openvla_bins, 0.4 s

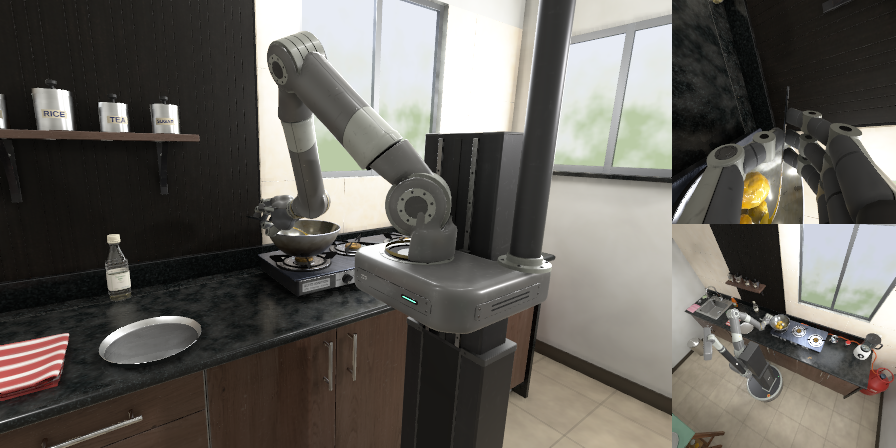R -244 -14 1241, -65 18 74, 3 -97 25, 0, tips 0 -10 175, 30 9 178, 0 9 177, -30 9 177. Base. Camera 1346, 1 -98 -21

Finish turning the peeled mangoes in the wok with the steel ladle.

124 89 137 100 140 140 0 128 128 128 128 128 128 128 128 128 128 128 128 128 128 128
